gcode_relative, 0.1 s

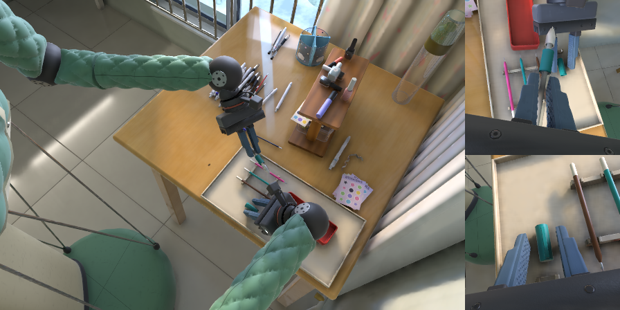R 579 -28 772, -43 56 -71, 79 61 0, 32. L 605 77 904, 18 -68 -71, -97 -25 0, 11. Base. Camera 417 -333 1682, 15 46 -87, 96 -28 2

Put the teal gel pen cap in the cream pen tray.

T1 G91 G1 X0.6 Y-0.2 Z8.8 A0.0 B0.0 C-0.2 S31.7
T2 G91 G1 X0.0 Y0.0 Z0.0 A0.0 B0.0 C0.0 S0.0
